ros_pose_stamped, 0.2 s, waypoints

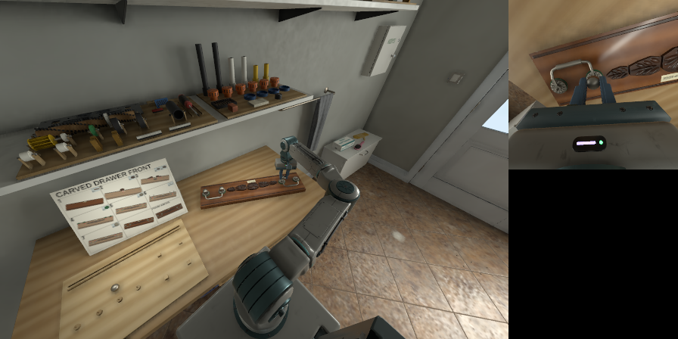R 395 -505 80, 0 1 -100, 63 78 1, 23. Base. Camera -14 94 766, 55 -50 -67, -67 -74 0
pose: {position: {x: 0.3950, y: -0.5054, z: 0.0804}, orientation: {x: -0.332, y: -0.943, z: -0.004, w: 0.001}}
gripper: {position: 0.0231}
base: {forward: 0.0000, left: 0.0000, turn_left: 0.000}

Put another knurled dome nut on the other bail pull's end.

pose: {position: {x: 0.4022, y: -0.5080, z: 0.0773}, orientation: {x: -0.333, y: -0.943, z: -0.004, w: 0.001}}
gripper: {position: 0.0103}
